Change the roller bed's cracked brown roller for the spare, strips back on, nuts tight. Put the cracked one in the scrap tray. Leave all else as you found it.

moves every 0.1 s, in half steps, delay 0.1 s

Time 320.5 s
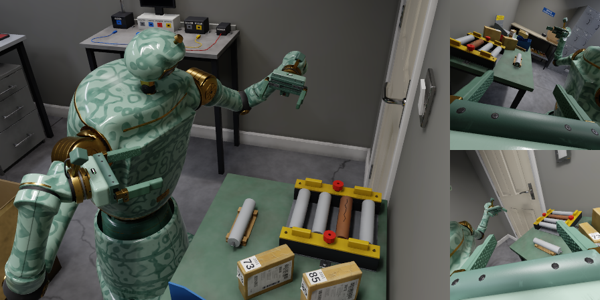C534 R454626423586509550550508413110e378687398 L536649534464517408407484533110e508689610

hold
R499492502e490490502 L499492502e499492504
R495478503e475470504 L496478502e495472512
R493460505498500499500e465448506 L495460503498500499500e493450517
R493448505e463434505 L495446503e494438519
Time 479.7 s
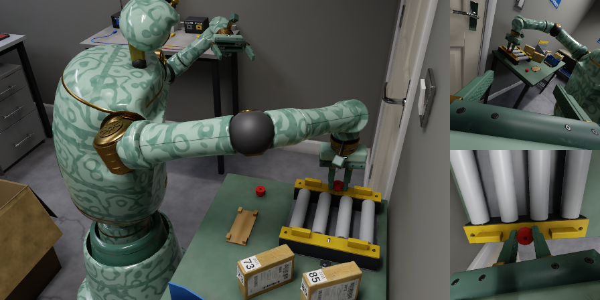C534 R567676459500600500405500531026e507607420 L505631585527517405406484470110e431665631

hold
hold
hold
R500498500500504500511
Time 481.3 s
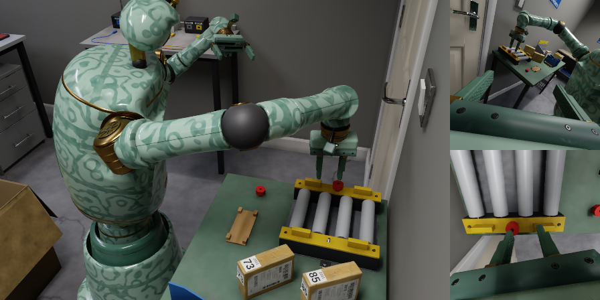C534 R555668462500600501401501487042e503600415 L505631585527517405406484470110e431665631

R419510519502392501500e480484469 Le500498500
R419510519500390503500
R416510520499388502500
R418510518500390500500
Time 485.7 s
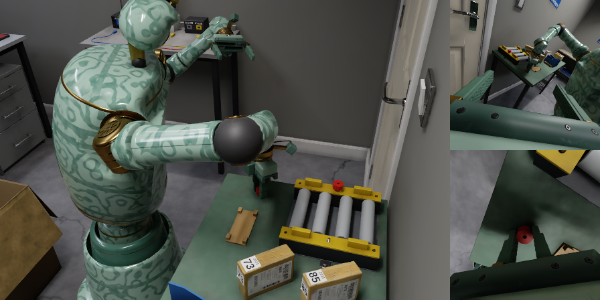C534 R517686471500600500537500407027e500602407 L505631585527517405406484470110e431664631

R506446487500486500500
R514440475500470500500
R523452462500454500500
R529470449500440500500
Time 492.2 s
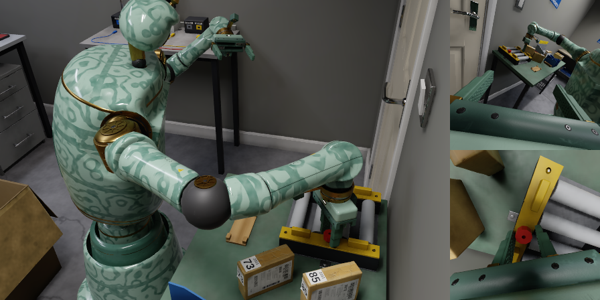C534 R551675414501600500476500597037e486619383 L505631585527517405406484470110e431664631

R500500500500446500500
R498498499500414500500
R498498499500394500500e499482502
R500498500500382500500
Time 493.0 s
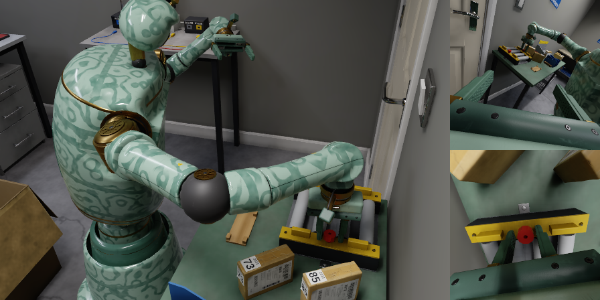C534 R551676414501600501400501500037e485615384 L505631585527517405406484470110e431664631

R500498500499382502500
R500498500500380500500
R500500500500380500500
R498500499500380500500
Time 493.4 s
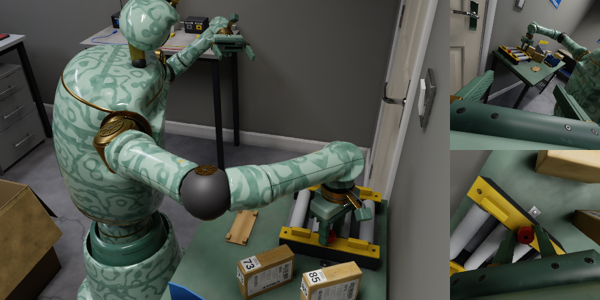C534 R551675414500600501435501424037e486614384 L505631585527517405406484470110e431664631

R498498499500380500500
R500498500500380500500
R500498500500378500500e502488504
R497500500500380500500
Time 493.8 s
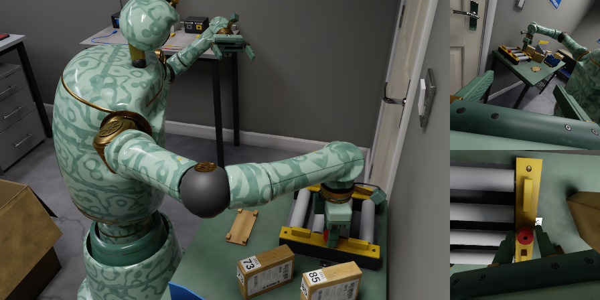C534 R551675414500600501516501401037e486612385 L505631585527517405406484470110e431664631

R497498500500380500500
R498500499500378500500
R500498500500378500500
R500498500500380500500
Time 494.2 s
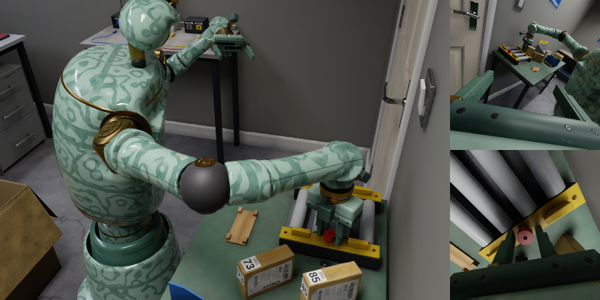C534 R551676414500600501586500449037e485610385 L505631585527517405406484470110e431664631

R500498500499382502500
R498500499499380502500
R498500499500380500500e500488503
R499498502500380500500
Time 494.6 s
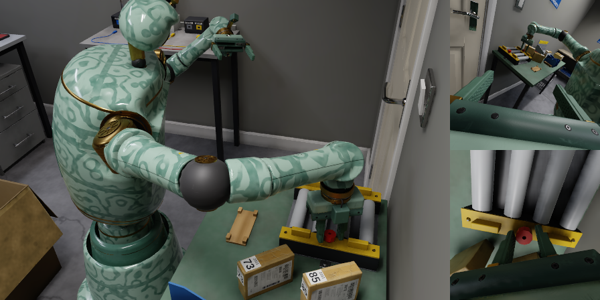C534 R551676414500600500595499532037e486609385 L505631585527517405406484470110e431665631

R500498500500384500500
R500498500500402500500
R498498499500426500463
R498498499500458500500
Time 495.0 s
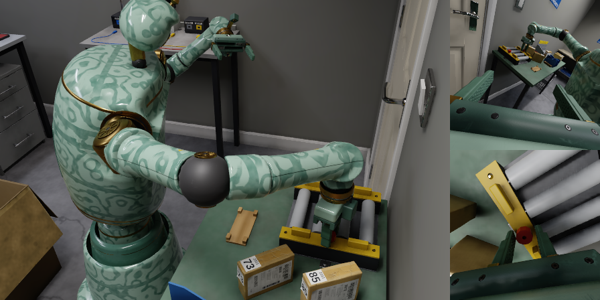C534 R552675414501600501546499589037e485608386 L505631585527517405406484470110e431665631

R499500502500484500500
hold
hold
hold
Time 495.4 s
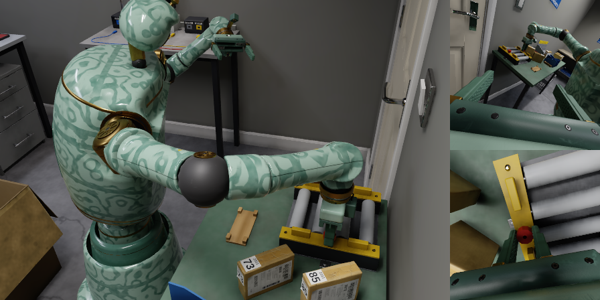C534 R551675413501600501534499594027e485608386 L505631585527517405406484470110e431665631

R500500500500528500500
R500500500500558500500
R500500500500586500500
R500500500500606500500
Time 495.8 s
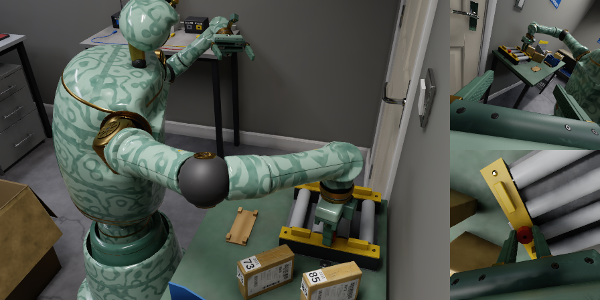C534 R551675413501600501566499575027e485608386 L505631585527517405406484470110e431665631

R500500500500618500500
R499500502501620498500
R500500503501620498500e502498501
R502500501501622498500
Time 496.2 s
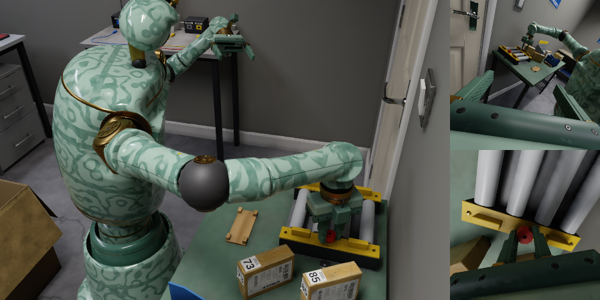C534 R551675413500600500600500500027e485609385 L505631584527517405406484470110e431665631

R502500501501622498500
R502500501501620498500
R502500501500618497500
R502500501500620497500
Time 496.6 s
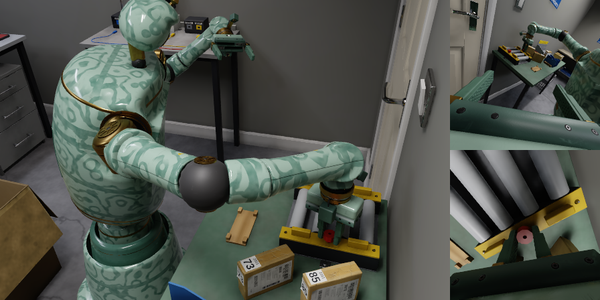C534 R551675413500600500564500423027e486610385 L505631585527517405406484470110e431665631

R502500501500620497500
R502500501500622497500
R503500503500620497500
R503500500500620497500
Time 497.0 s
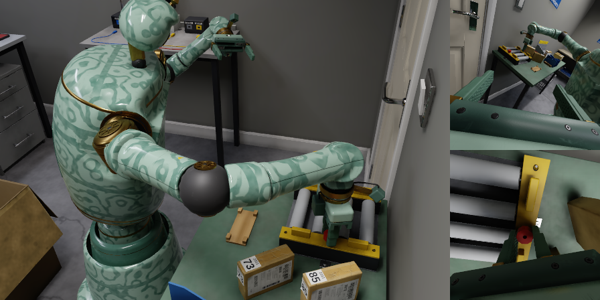C534 R551675413500600501483501401027e486613384 L505631585527517405406484470110e431665631

R503500500500622497500
R503500500498622499500e500502500
R503500500498620499500
R503500500498620499500
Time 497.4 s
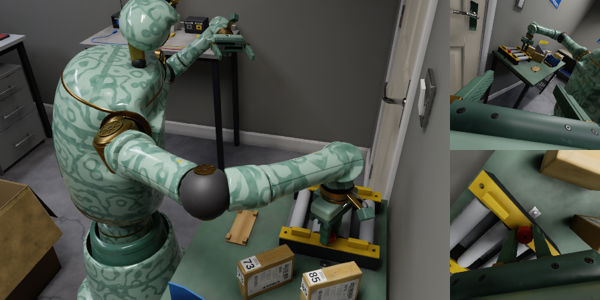C534 R551676414500600501414501450027e485614384 L505631585527517405406484470110e431664631

R503500500498620499500
R503500500498620499500
R502500501498618499500
R502500501500620497500
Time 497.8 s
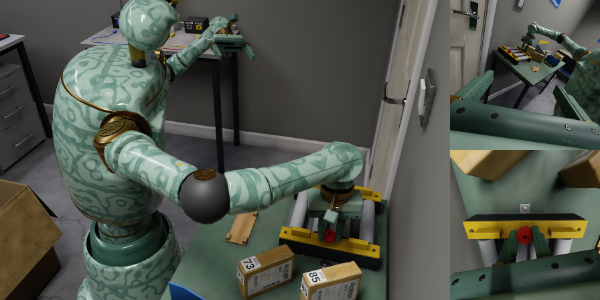C534 R551676414500600501406500533027e485616384 L505631585527517405406484470110e431664631

R502500501501622498500
R502500501501616498500e497506497
R500500500501598498500
R502500501501574498510
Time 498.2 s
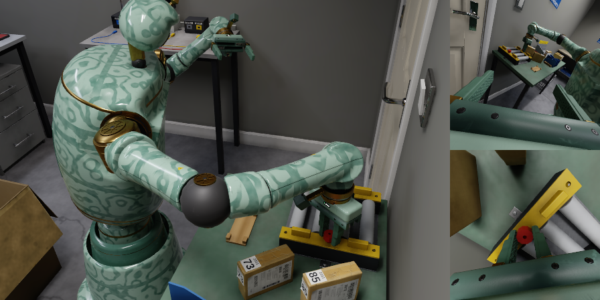C534 R551676413500600501458499591027e485618383 L505631585527517405406484470110e431665631

R502500501500544497500
hold
R497498500500502500500
R498498499500494500500
